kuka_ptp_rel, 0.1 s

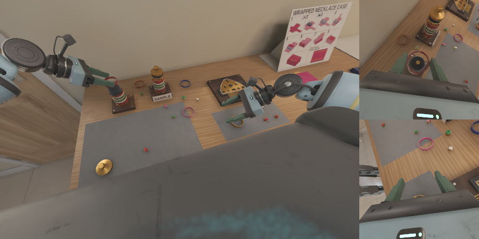R joints 48 87 -45 120 -62 44 -63, 394 -301 904, 20 69 -70, 96 -28 0, 78. L joints 110 43 -88 82 115 -52 140, 626 147 1000, 24 -66 -71, -94 -34 0, 58. Torso joints 434. Base. Camera 165 -20 1329, 50 -15 -85, -28 -96 0

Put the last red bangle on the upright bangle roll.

R: PTP_REL {A1 -1.35, A2 2.18, A3 -1.45, A4 -1.04, A5 4.43, A6 -0.98, A7 -5.94}
L: GRIP(48.3)
